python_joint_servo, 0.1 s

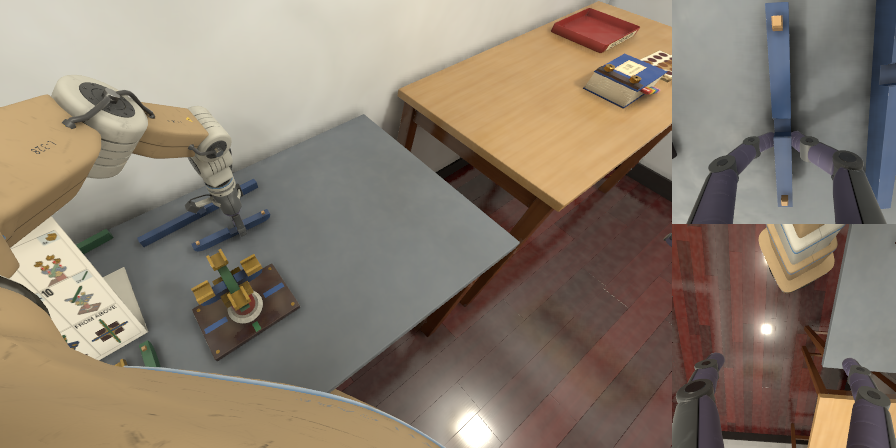R joints 136 39 -115 111 -84 34 96, 353 -293 422, -1 0 -100, 49 87 -1, 126, tips 0 -74 146, 0 74 147. L joints 71 33 -125 44 -45 17 -11, 425 444 22, 0 0 -100, 58 82 0, 11, tips 0 13 145, 0 -15 146. Torso joints 602. Base. Head 23 54. Camera 84 29 701, 53 23 -82, 39 -92 0
right.servo_j([2.369, 0.673, -2.005, 1.932, -1.460, 0.593, 1.667])
right.gripper.move(0.126)
right.move_thumb(0.000, -0.074, 0.146)
right.move_index(0.000, 0.074, 0.147)
left.servo_j([1.232, 0.569, -2.175, 0.769, -0.779, 0.294, -0.198])
left.gripper.move(0.011)
left.move_thumb(0.000, 0.013, 0.145)
left.move_index(0.000, -0.015, 0.146)
torso.move(0.602)
base.move(0.000, 0.000, 0.000)
head.move(0.398, 0.951)

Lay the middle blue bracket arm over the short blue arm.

left.servo_j([1.264, 0.599, -2.164, 0.830, -0.803, 0.268, -0.193])
left.gripper.move(0.000)
left.move_thumb(0.000, -0.015, 0.129)
left.move_index(0.000, 0.026, 0.119)
